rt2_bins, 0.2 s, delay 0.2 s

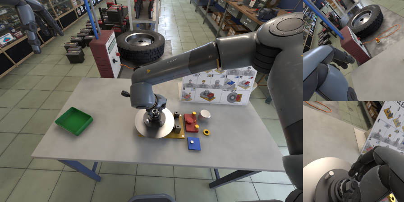R 494 -31 988, -1 2 -100, 78 -63 -2, 34, tips 16 22 124, 26 72 125, 6 72 124, -13 40 67. L 529 297 1316, 0 0 -100, -100 0 0, 96, tips 17 13 122, 29 -106 123, 6 -107 125, -18 -107 121. Head -2 49. Camera 128 -2 1479, 66 -2 -75, -4 -100 0

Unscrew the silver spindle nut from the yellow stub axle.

0 129 128 128 127 127 47 167 128 128 128 128 128 128 128 128 128 128 128 128 128 128 128 128 128 128 0 128 128 128 128 128 128 128 128 128 128 128 128 128 128
